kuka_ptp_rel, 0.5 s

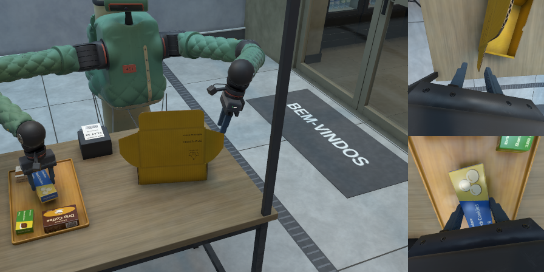R joints 118 66 -120 91 101 -85 15, 788 -575 53, 0 0 -100, 12 -99 0, 57. L joints 103 17 -85 55 109 -98 -67, 980 31 247, -7 -25 -96, -95 33 -1, 40. Torso joints 458. Base. Camera 2113 -613 1036, -75 38 -54, 44 90 2

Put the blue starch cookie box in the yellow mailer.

R: PTP_REL {A1 6.71, A2 3.85, A3 2.62, A4 14.53, A5 1.38, A6 -6.29, A7 -7.51}
R: GRIP(54.3)
L: PTP_REL {A1 -0.03, A2 -0.13, A3 -0.03, A4 -0.20, A5 -0.02, A6 -0.02, A7 -0.08}
